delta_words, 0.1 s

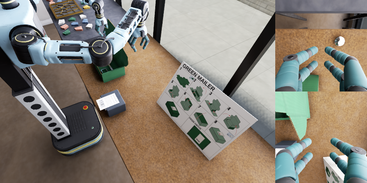R 1 590 786, -3 100 -2, 90 4 44, 40, tips 18 -28 131, 19 28 131, -19 28 131, -19 -28 131. L -283 750 1174, -1 100 -1, 87 1 50, 13, tips 19 15 131, 19 -15 131, -19 -15 131, -19 15 131. Base. Camera 1629, 0 79 61, 100 1 0

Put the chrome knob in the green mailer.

R right 0 tipaway 0 open 1t500500500i500500500m500501500r500500500 L right 46 down 32 away 39 tipaway 1 tipright 1 open 1t500500500i500500500m500500500r500500500 B500500500
